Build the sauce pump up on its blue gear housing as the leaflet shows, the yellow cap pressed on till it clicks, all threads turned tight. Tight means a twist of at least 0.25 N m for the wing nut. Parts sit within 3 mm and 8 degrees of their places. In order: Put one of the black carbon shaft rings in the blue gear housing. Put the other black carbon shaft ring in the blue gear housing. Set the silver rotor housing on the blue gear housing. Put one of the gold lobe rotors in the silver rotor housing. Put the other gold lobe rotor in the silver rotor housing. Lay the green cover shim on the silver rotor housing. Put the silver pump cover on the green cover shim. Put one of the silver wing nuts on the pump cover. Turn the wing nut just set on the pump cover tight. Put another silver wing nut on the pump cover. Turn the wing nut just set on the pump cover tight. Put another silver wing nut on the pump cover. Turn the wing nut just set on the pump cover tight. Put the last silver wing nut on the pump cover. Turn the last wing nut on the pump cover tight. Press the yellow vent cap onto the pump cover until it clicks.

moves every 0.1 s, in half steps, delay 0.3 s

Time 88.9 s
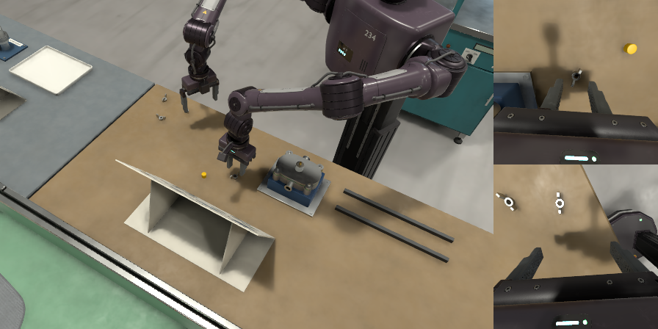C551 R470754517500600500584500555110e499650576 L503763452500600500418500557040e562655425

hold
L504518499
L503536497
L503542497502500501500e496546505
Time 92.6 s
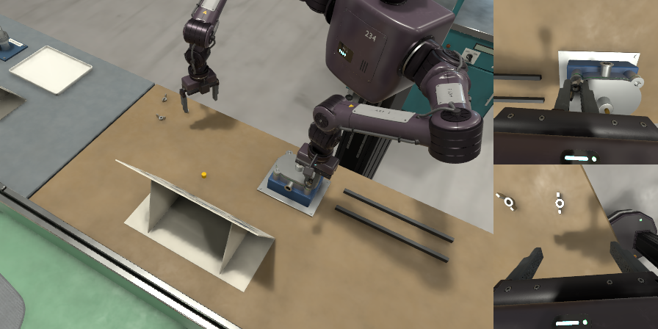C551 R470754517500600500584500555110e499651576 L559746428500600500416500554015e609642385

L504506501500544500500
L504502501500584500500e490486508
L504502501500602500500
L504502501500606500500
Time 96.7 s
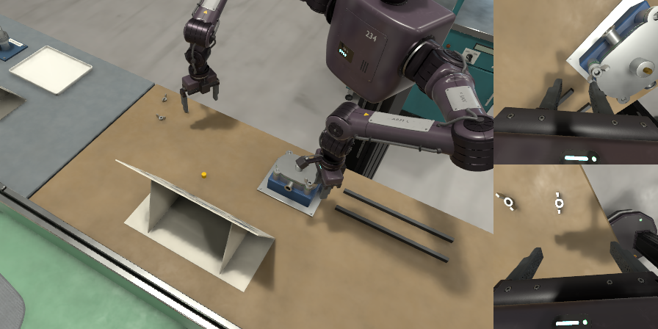C551 R471754517500600500584500555110e499651576 L565745419500600500481500598043e621644382

L465500530498488499500
L487498546499486502500
L515498550499486502500
L544498543499488502500
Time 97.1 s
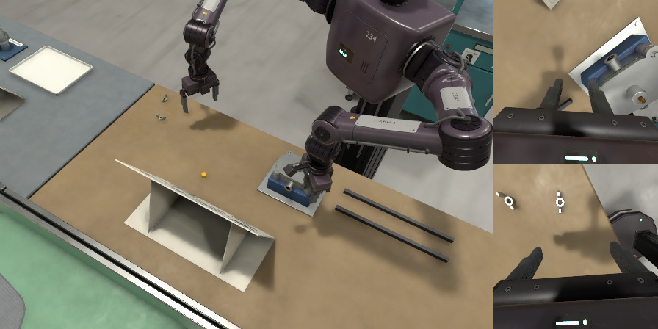C551 R470754516500600500584499555110e499651576 L555746420501600500470500595042e612644384

L558498524502488501500
L561500496502486501500e546500490
L547500473500486500500e551500489
L524500457501488498500e542504491
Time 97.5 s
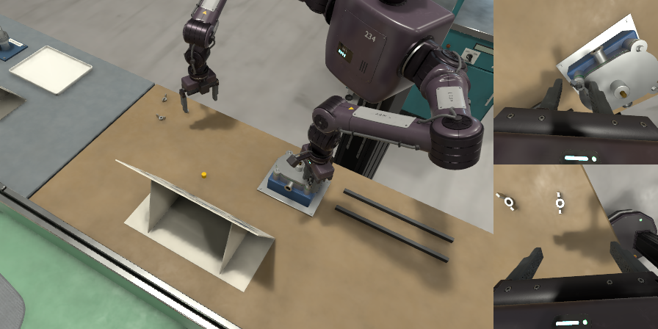C551 R470754517500600500584500555110e499651576 L562745427500600500461500592043e613645383

L497502451501488498500
L468502456500486500500
L454500477498486499500
L451498503498486499500
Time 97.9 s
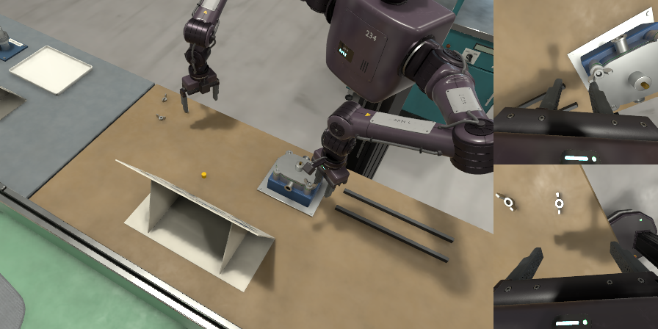C551 R470753517500600500584500555110e499650576 L567745420500600500452500588043e622646382

L465498530500488500500
L487498548499488502500
L512498553499486502500
L539498548499486502500e498500501
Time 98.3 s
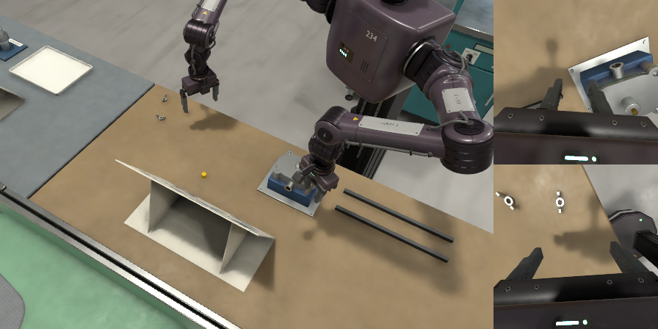C551 R470754516500600500584500555110e499650576 L558746419501600500444501583042e614646383

L554500531502488501500e520500495
L559500504502488501500
L546500475500488500500
L524500457501488498500
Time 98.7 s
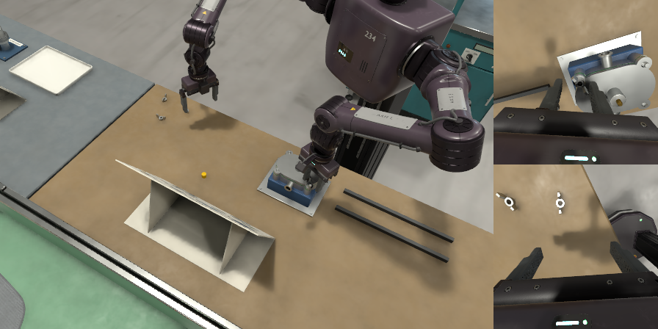C551 R470754517500600500584500555110e499651576 L565746428500600500435500576043e613646383

L499500450501486498500
L473500453500486500500
L458500472500486500500
L452500501500488500500
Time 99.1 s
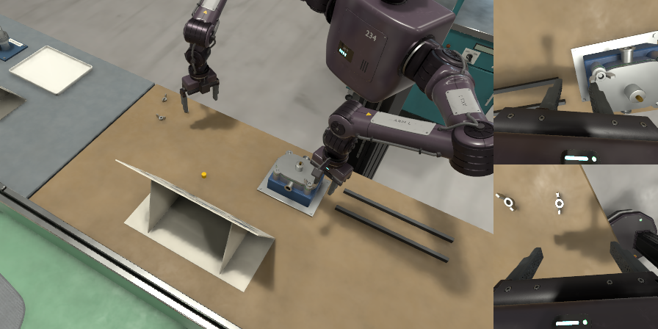C551 R470754516500600500584500555110e499651576 L568746420500600500428500569043e623647381

L463500529498488499500
L483498547498486501500
L508498554499486502500e471498509
L533498546501488502500e495498503
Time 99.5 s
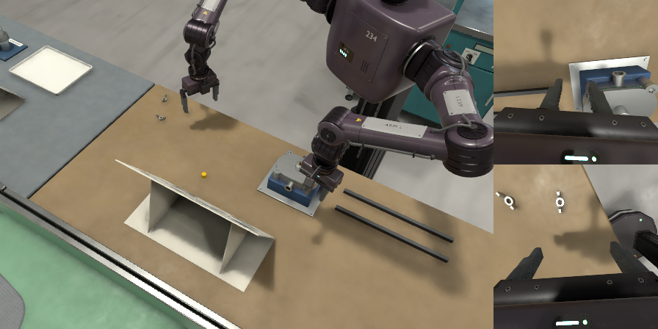C551 R470754516500600500584500555110e499651576 L559746421501600500421501561042e615647382

L531500529502490501500
L504506509
L483510493
L478510490
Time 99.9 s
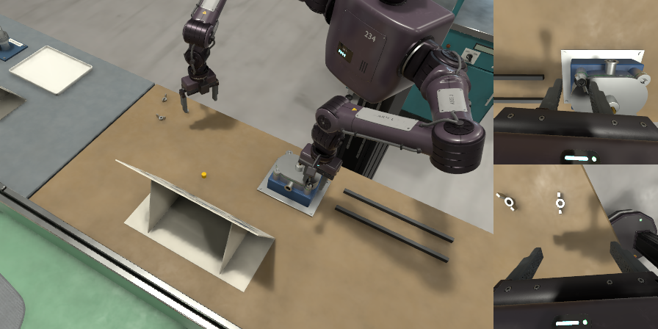C551 R470754517500600500584500555110e499651576 L563746429500600500416500554043e613647383

L487508494
hold
L504498499
L504498499
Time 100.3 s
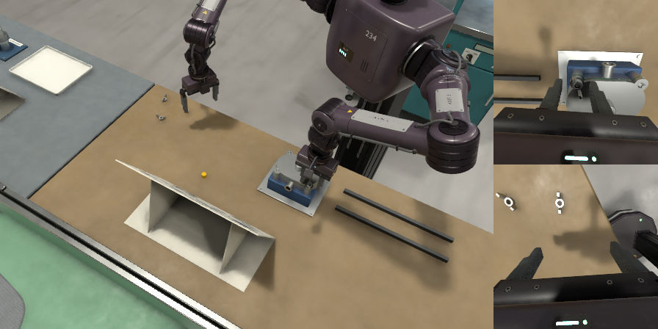C551 R470754516501600500584499555110e499651576 L559748428501600500416500554043e610648384

hold
L502500501500500500460
L502500501500500500460
L502498501500500500460
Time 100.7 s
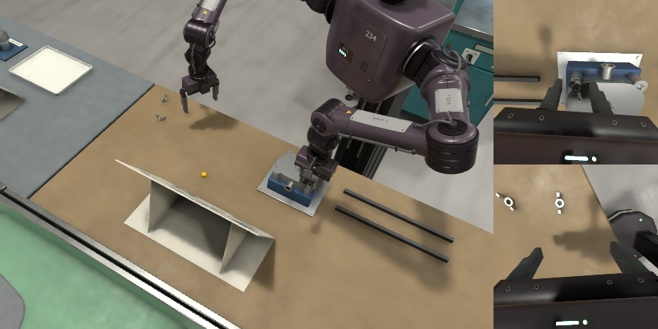C551 R470754517500600500584500555110e499651576 L559748428500600500416500554043e610648384

hold
hold
L504500499499500502468
hold
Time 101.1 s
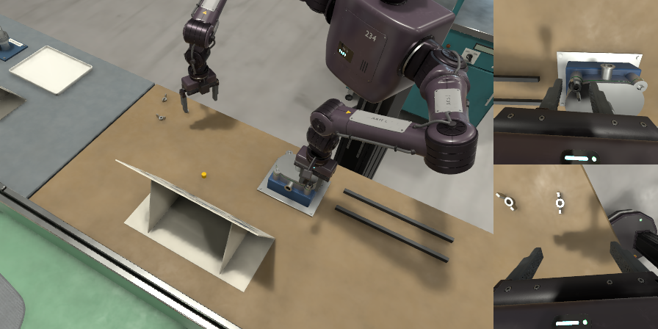C551 R470754516500600500584500555110e499651576 L559748428501600500416500554024e609648384

L504500499
L504500499500524500500
L504500499500568500500
L504500499500598500500e490482508
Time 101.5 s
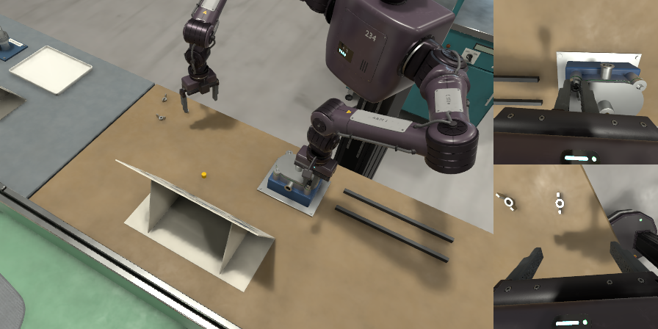C551 R470754517500600500584500555110e499651576 L559748428500600500417500556015e610648384

L504500499500606500500
L504500499500608500500
L505500497500608500500
L505500497500608500500
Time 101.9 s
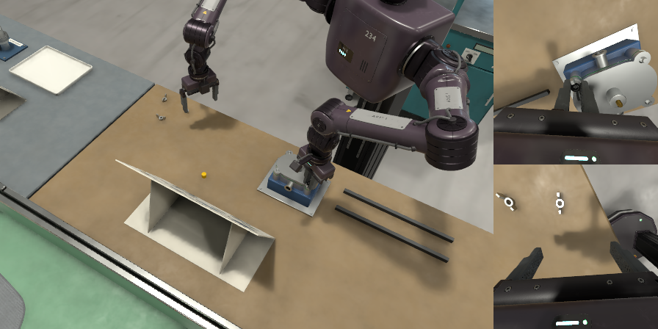C551 R470754517500600500584500555110e499651576 L559748428500600500465500594015e609645385

L505500497500608500500e487480511
L505500497500586500500
L503500497500544500500
hold
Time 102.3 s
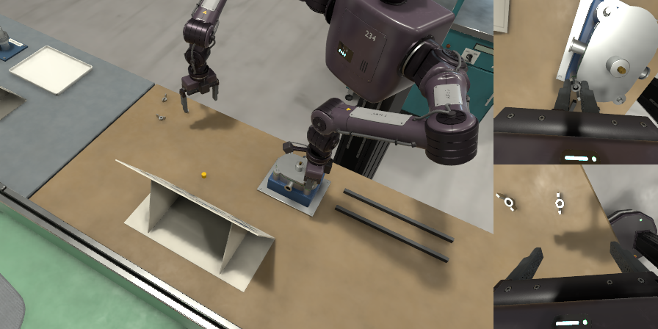C551 R470754517500600500584500555110e499651576 L559748428500600500543500591015e608642386

hold
L503500497498504499525
hold
hold
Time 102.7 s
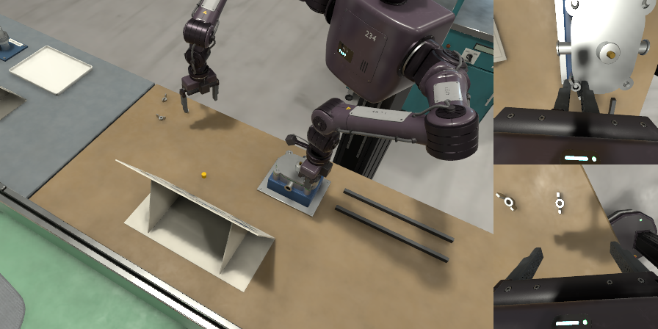C551 R470754517500600500584500555110e499651576 L559748428500600501558499582015e607641386

hold
hold
hold
R499498502500502500460 L502494501
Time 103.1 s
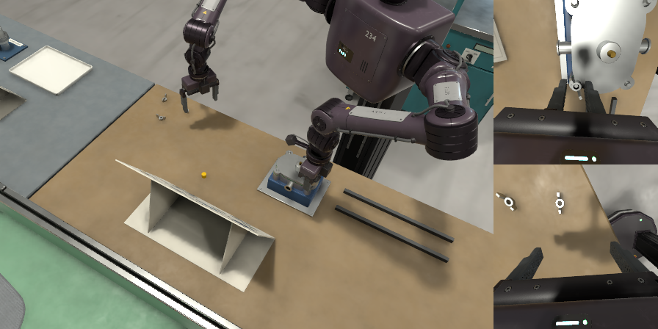C551 R470754516500600500584500555110e499651576 L559748427501600500559500581040e607641386

R482500514500506500460 L502474499
R461504531500514500460e500518506 L502454492500498500500
R439508548500522500500 L498454470500490500500
R424514558500528500460 L493470442500480500500
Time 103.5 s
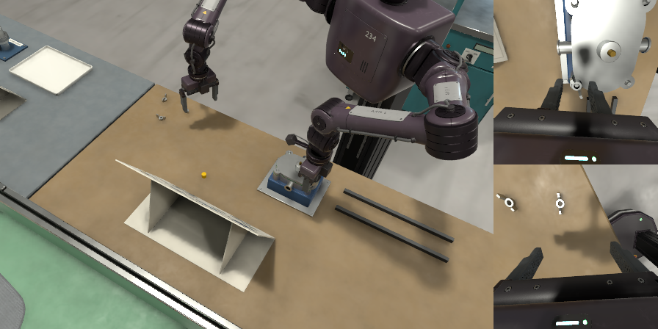C551 R468754517500600500585500553110e499651576 L559746427501600500559500581040e608640386

R415516562499530502460 L489496412500470500500
R413516561499530502464 L486516392500462500500
R416518558502528501500 L487530387500460500500
R423520554502526501500 L487538387499462502500e514540487
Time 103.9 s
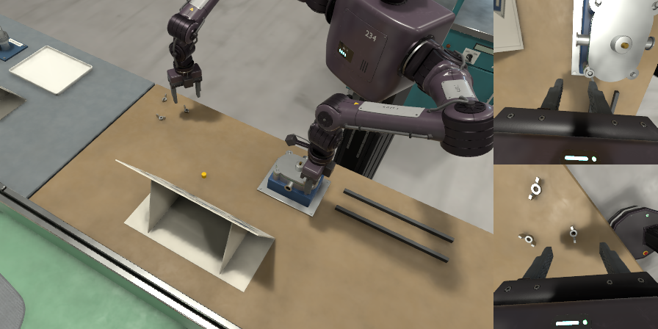C551 R450758531501600500595499533070e499655577 L556740412501600500544500590040e616638384

R445520541499520502500 L488542393499464502500
R467520528499514502500 L491540402500466500500
R486512515 L494532424498474499500
L496522447498482501500
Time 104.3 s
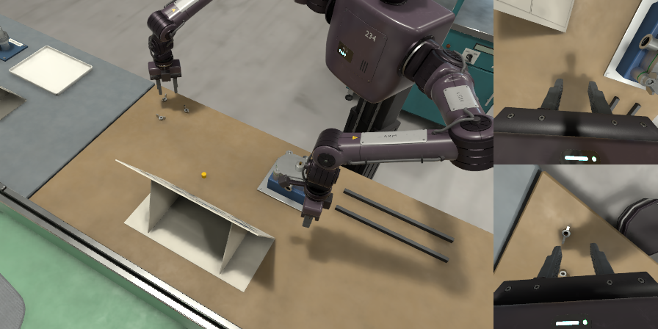C551 R435762541501600500599499517040e496659570 L553748391500600501519499598040e620645382

L499510475499490502500
L502502492
hold
hold
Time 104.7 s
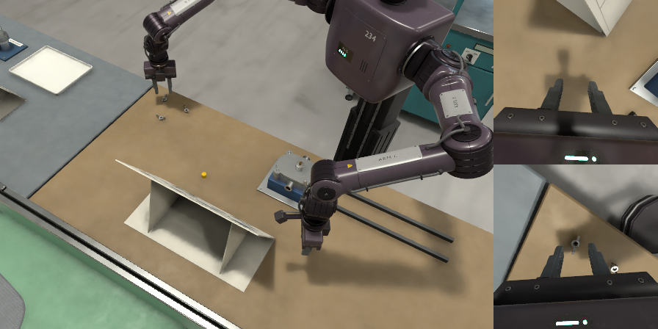C551 R433764543501600500599499514040e496661568 L552753378501600501504499600040e618649382

hold
hold
R504498499 L501500502
R506498500
L501500502
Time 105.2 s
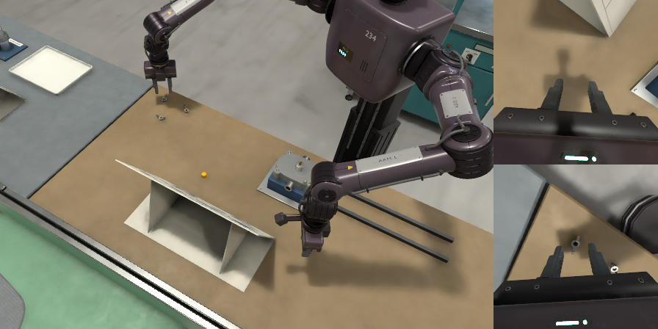C551 R433764543501600500599499514040e496661568 L552753378500600500504500600040e618649382

hold
L502498501
hold
R503506497
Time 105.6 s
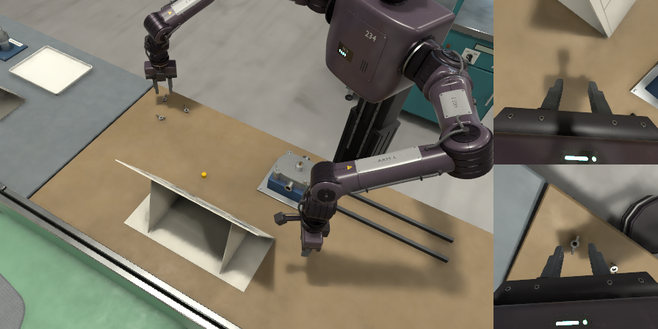C551 R433764543501600500599499514040e496661569 L551754379500600500504500600040e617649382

R502524494501500502500
R502536494
R502538499
R502530499500500500460
R504518501
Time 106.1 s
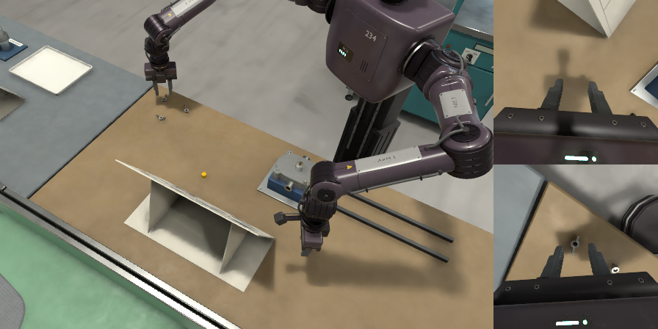C551 R433767542500600501599500514040e495663567 L551753379500600500504500600040e617649382

R504506501
R504500501
hold
hold
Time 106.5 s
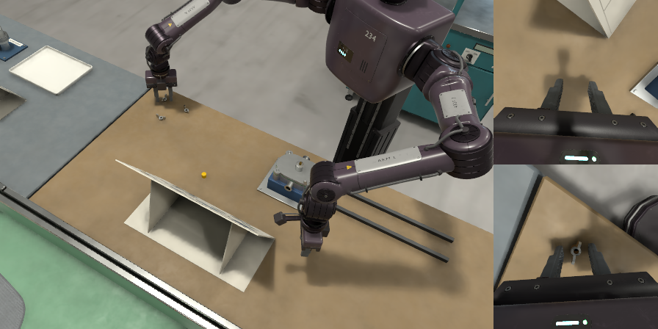C551 R433774541500600501599500514040e495666565 L551753379500600500504500600040e617649382

hold
hold
R512482493500494500500
R528464483500486500500
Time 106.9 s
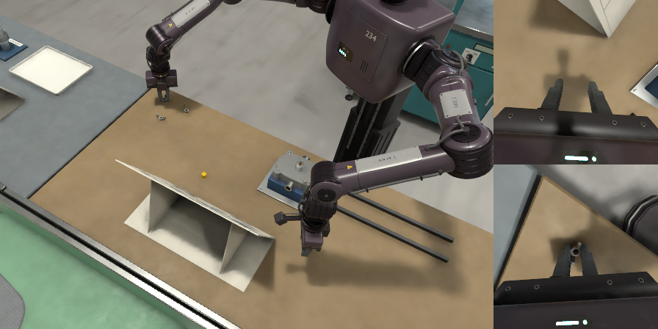C551 R433773542500600501599500514015e495666565 L551753379500600500504500600040e617649382

R553454465500470500500
R576456448500454500500
R592460436500446500500
R598462429500442500500
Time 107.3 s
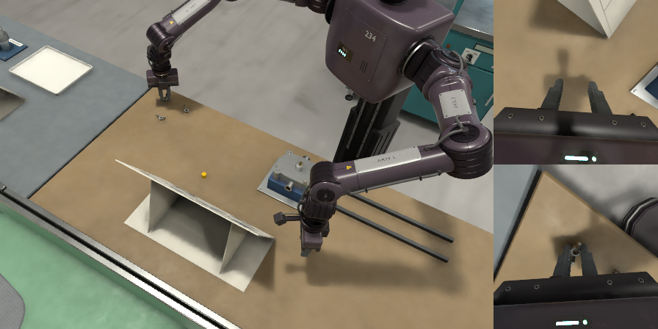C551 R439768537500600501597500526015e496661570 L551753379500600500504500600040e617649382

R599464427501440498500
R598468429501440498500
R601470428499440498500
R601470428499440498500e491480473
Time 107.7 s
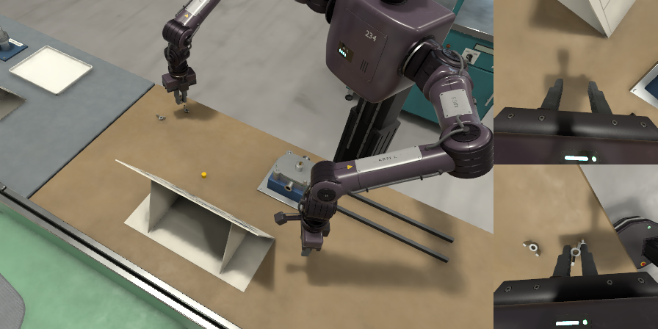C551 R459759522499600501577500564015e498656576 L551753379500600500504500600040e617649382

R601470428500440500500e487476455
R601472428500440500500
R601474428501440498500
R601474428501438498500
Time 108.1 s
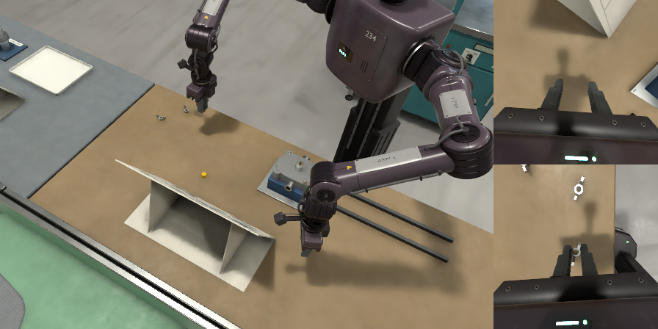C551 R480753506499600500540500592015e497652572 L551753379500600500504500600040e617649382

R600476430498438499500
R600476430498440499500e495478414
R601478428500440500500
R601480428500440500500
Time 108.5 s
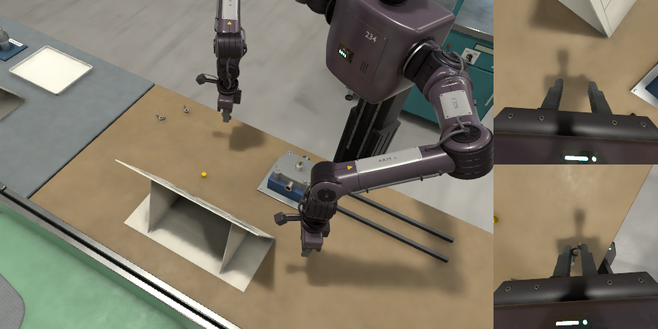C551 R502748490500600500494500600015e494649558 L551753379500600500504499600040e617649382

R602482428501440498500
R600486430501440498500
R597492433498440499500
R590498437498444499500e537490402
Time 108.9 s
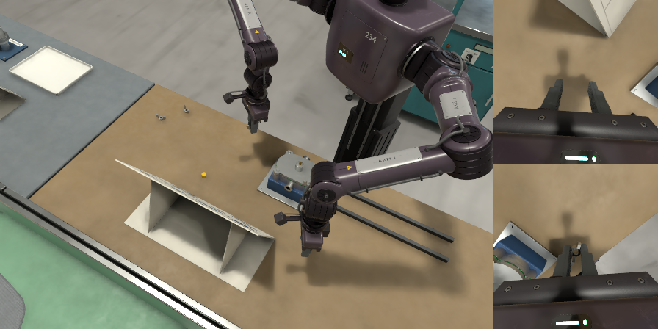C551 R521744476500600500455500589015e496645535 L552753379500600500504499600040e618649382

R569508453498458499500e534498422
R545516471498474499500
R522512489498488499500
hold
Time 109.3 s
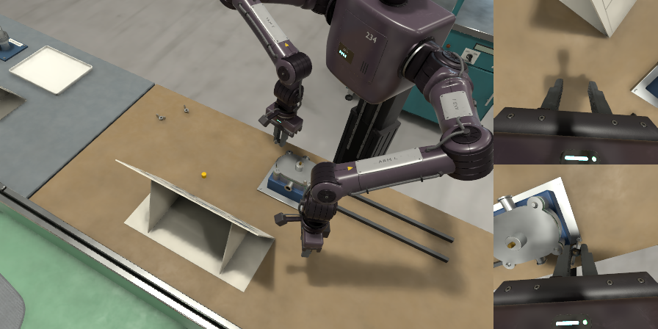C551 R543743460500600500420500559015e503643514 L552753378500600501504499600040e617649382

hold
hold
R502498501500500500500
hold
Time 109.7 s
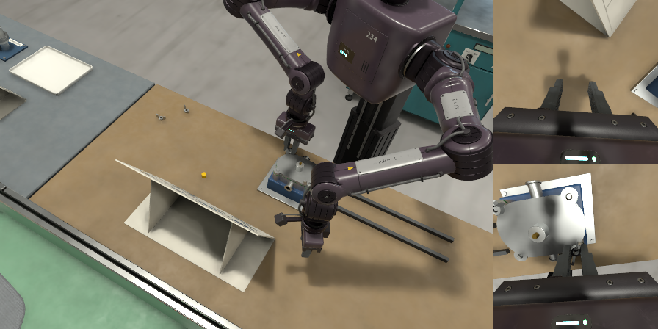C551 R546745459500600499416500555015e504645511 L551754379500600501504499600040e617649382

R501502504
R502504509
R502506509
R502506509
